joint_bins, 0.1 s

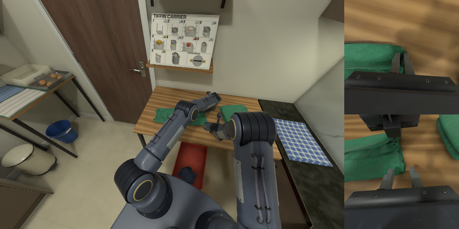R joints -39 66 -30 96 -24 -23 31, 612 44 44, 68 37 -64, 43 -90 -7, 37. L joints -12 81 -6 33 -36 57 51, 744 120 19, 33 23 -92, 43 -90 -7, 8. Torso joints 548. Base. Head 29 49. Camera 42 37 719, 58 32 -75, 48 -88 0

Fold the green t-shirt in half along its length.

130 127 130 125 126 131 129 85 131 130 133 120 133 134 122 18 128 128 128 128 128 128
